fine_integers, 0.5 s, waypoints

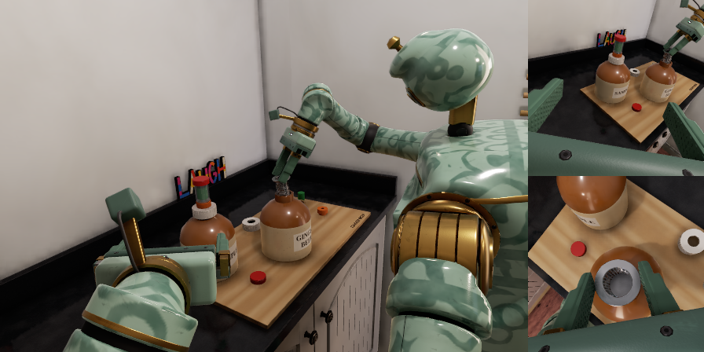R 473 -94 1150, 36 36 -86, 71 -70 0, 48. L 365 391 1224, 60 -77 -19, -79 -60 -6, 110. Base. Camera 49 667 1450, 50 -80 -33, -86 -51 -6
47315,-9416,115003,-26296,-10962,-7191,4820,36471,39051,122380,18486,-9712,15658,11000,0,0,0

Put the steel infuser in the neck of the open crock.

46870,-9874,111661,-25661,-10683,-8337,4600,36461,39038,122388,18486,-9717,15664,11000,-1,-8,-2
